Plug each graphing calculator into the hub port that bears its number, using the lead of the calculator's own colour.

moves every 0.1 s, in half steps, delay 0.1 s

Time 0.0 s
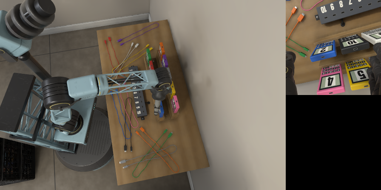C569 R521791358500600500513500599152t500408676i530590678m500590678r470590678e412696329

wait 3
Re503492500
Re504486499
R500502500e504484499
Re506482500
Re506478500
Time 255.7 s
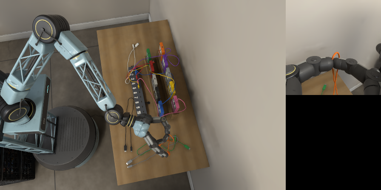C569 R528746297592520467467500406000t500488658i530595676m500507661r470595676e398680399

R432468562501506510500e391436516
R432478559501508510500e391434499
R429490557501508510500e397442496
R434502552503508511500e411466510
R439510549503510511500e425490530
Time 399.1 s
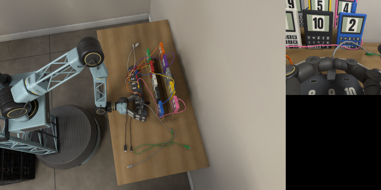C569 R499831360600504506506498400000t500487658i530597675m500507661r470598675e434719393

R499524499i500498501
R499524499
R499528499499500501500
R499528499
hold
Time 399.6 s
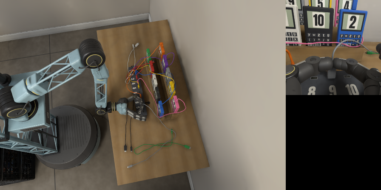C569 R499833361600502506506497400000t500487659i530595676m500507661r470595676e436723393

R500524497
R501512499e497506508
R501502499
hold
hold
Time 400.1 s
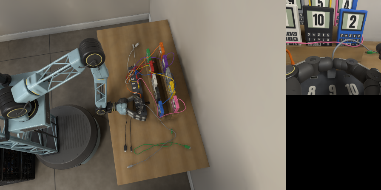C569 R499833360600503506506498400000t500487659i530595676m500507661r470595676e435722393

R500498497m500485491
R500494497t500507495i500504498m500489492r500505498
R499494499t500500497i500516491m500499496r500514493
R496494499t500494499i500524486m500509499r500522487
R492496500t500492500i500520487m500512500r500520487
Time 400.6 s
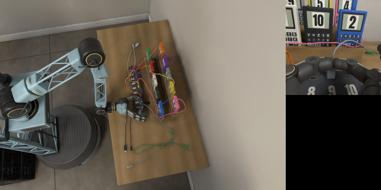C569 R499833360600504506506497400000t500487658i530600674m500507660r470600674e435721393

R484500499i500515488r500515489
R470498499i500506495r500510492
R456494496i500505496
R448488490i500505496e497500506
R448484482500502503500i500504496e496490501
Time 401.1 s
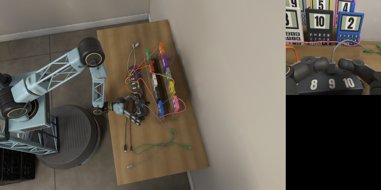C569 R492832360600504506506497400016t500479658i530621660m500519660r470624658e435721393

R456484459500508517500i500503497e489454486
R469486438500518531500i500503497e476412470
R483490432500528537500t500501500i500504496e463388463
R497496438501534538500m500499500e453384465
R506498438504540538500e448386465
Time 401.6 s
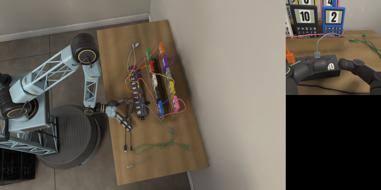C569 R482829348597522494494498400017t500479658i530622660m500519660r470625657e430705389

R507498434507544538500e448392453
R507500431507544538500e452404443
R507500425507542538500e459416431
R508500418508536540500e465426419
R511500407508528542500e470442425
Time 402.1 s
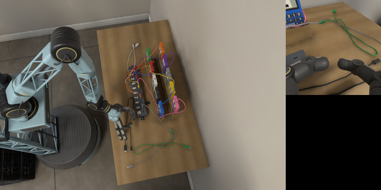C569 R482829328576553463459496409015t500480658i530622660m500518660r470625657e418680375

R511500398510518544500e479454425
R511500395511504545500
R508500398513492541500
R506502415511480537500
R504500428510474533500
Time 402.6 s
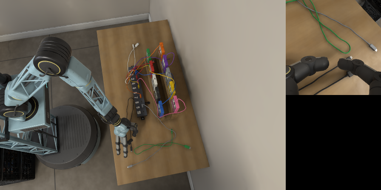C569 R484830302546580462452487413015t500480658i530622660m500518660r470625657e414669354

R503500435508472531500
R504502436507466530500
R506502441507460530500
R506502438507454535500e506516424
R508502435504448541500e518528439
